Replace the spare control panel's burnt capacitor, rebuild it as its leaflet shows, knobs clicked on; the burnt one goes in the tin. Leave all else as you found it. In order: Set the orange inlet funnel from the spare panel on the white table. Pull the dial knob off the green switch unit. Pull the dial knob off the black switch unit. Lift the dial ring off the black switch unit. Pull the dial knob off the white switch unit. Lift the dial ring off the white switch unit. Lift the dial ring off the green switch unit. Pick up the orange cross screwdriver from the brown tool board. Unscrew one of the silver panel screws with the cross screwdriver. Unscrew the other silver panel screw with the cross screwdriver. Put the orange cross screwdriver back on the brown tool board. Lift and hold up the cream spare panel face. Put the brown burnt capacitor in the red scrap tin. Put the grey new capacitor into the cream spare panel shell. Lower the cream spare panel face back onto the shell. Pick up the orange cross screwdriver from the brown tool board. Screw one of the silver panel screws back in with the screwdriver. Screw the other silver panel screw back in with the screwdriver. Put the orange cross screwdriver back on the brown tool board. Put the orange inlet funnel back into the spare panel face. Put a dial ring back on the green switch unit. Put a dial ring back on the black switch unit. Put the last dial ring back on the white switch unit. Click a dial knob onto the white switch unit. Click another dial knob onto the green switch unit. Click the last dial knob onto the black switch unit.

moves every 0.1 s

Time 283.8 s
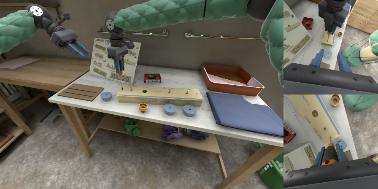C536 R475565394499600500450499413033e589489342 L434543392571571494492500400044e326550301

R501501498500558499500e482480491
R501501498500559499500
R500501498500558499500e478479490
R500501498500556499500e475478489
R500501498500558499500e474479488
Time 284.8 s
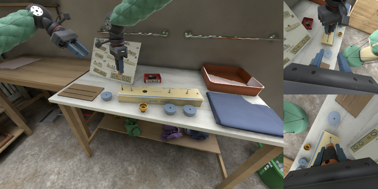C536 R474565394500600500450500587033e570462324 L435543393571571494492500400044e326550301

R501501499500513499500
hold
hold
R501497498501493500500e504513512
R500493498501484500500e514521519
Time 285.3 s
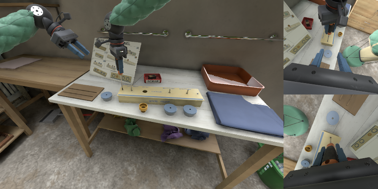C536 R474565394500600500449500586033e569461323 L435543392571571494492500400044e327550301

R501493498500468500500e518527523
R502495498500452500500e518530525
R502498498500446500500e516532525
R501498498500445500500e514532524
R501499497500444500500e512532523
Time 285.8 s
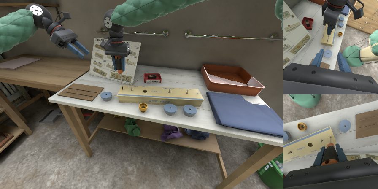C536 R474564394500600500401500512033e581474333 L435543392570571494492500400044e326550301

R502499498500445500500e510531521
R502499498499444500500
R502499499499443500500e507532519
R502499500500444500500
R501498499500445500500e504528515
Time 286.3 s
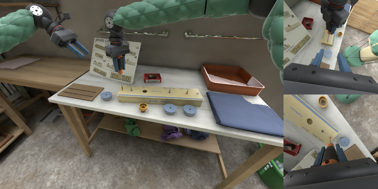C536 R475564394500600500440500420033e589487341 L434543392571571494492500400044e326550301

R502499499500444500500
R502499500500445500500e502527514
R501499500500444500500
R501498500500445500500e499524512
R501499500500444500500
